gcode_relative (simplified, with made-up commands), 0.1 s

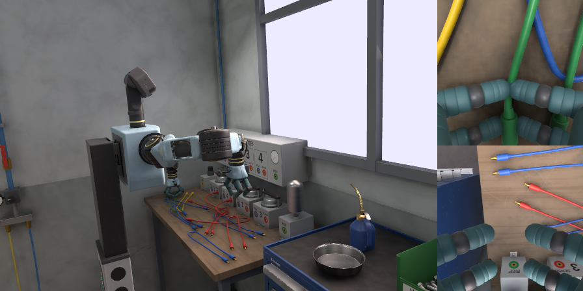R 358 -256 241, -1 0 -100, 0 100 0, 23, tips 19 -20 109, 19 20 109, -19 20 109, -19 -20 109. L 366 618 -4, -1 -2 -100, -99 14 0, 0, tips 19 6 107, 19 -7 107, -19 -12 106, -19 11 106. Base. Camera -238 -1372 674, 42 89 -17, 90 -44 -7

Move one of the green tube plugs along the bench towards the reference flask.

T1 G91 G1 X-0.2 Y0.4 Z0.1 A0.0 B0.0 C0.0 S23.5
T2 G91 G1 X0.2 Y-3.7 Z23.8 A0.0 B0.0 C-2.3 S0.3
